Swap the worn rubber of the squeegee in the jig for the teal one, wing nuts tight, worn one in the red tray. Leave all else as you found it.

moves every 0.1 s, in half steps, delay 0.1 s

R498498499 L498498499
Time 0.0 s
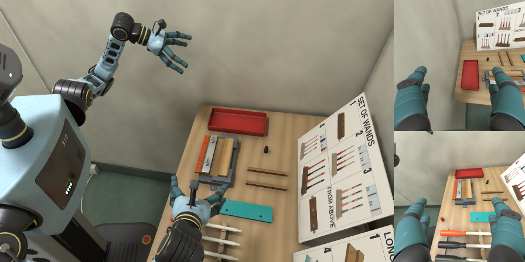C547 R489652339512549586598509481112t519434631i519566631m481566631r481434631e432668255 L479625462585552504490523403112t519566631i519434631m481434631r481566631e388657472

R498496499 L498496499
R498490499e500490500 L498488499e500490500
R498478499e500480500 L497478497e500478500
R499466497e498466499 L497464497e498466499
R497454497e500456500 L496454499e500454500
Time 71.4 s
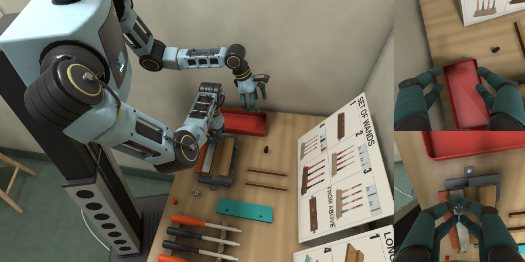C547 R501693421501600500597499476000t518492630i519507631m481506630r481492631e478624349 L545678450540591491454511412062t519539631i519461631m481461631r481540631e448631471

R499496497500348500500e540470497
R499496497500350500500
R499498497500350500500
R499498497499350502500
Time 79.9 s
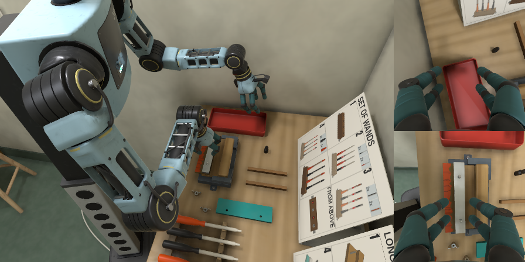C547 R496687404515596522597491476035t518474631i519525631m481526631r481475631e466628316 L545677449540591491454511412062t519539631i519461631m481461631r481540631e449631471

R516544524462498541500
R509538514476498529500
R501528507488500515500
R498520499496500505500
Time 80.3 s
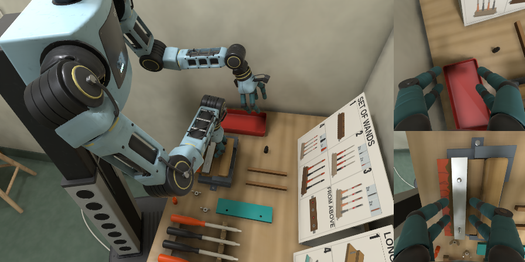C547 R498695407491600502597509478035t518474631i519525631m481526631r481475631e474628336 L545678450540591491454511412062t519539631i519461631m481461631r481540631e448631471

R498516499
R499510497
hold
hold
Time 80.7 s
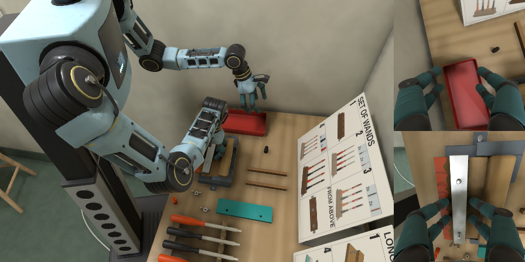C547 R498697407491600502597509478035t518474631i519525631m481526631r481475631e474628337 L545678449540591491454511412062t519539631i519461631m481461631r481540631e448631471

hold
hold
R498502499
Rt500505500i500495500m500494500r500506500
Rt500511500i500489500m500488500r500511500
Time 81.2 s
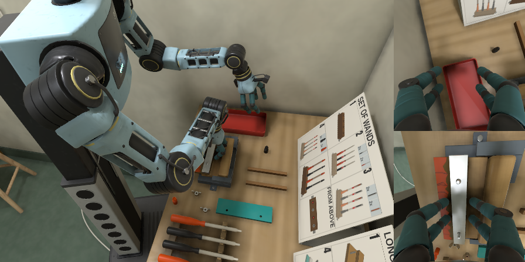C547 R498698407491600502597509478034t518475631i519525631m481525631r481475631e473628337 L545678449540591491454511412062t519539631i519461631m481461631r481540631e449631471

Rt500511500m500489500r500511500
Rt500502499i500496499m500496499r500507498
Rt500503498i500492497m500492497r500508497
Rt500504498i500491496m500490496r500509497
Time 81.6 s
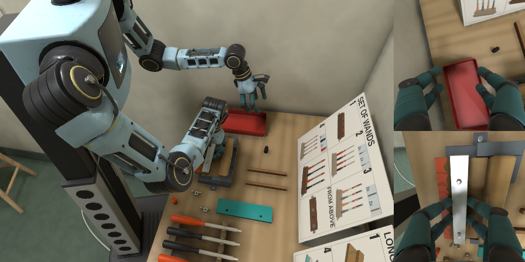C547 R498697407491600502597509478023t518480631i519520631m481519631r481480631e473628337 L545678449540591491454511412062t519539631i519461631m481461631r481540631e449631471

Rt500508498i500487496m500487496r500513497
Rm500488496
R498500499i500489497
R498492499r500512496
